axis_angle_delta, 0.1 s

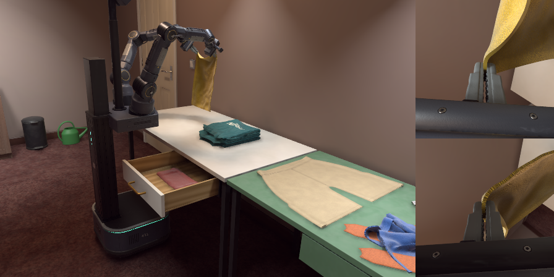R 620 -119 1300, 63 55 -55, -66 0 -75, 3. L 619 115 1300, 75 0 -66, -66 0 -75, 3. Base. Camera -693 -1946 1491, 54 77 -33, 82 -56 2

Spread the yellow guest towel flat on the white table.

right position: 2.3 0.2 -1.7; rotation: -0.71 0.69 0.12 0.4; gripper: 0.0
left position: 2.4 0.4 -1.7; rotation: 0.45 0.81 -0.37 0.7; gripper: 0.0
base: 0.0 0.0 0.0
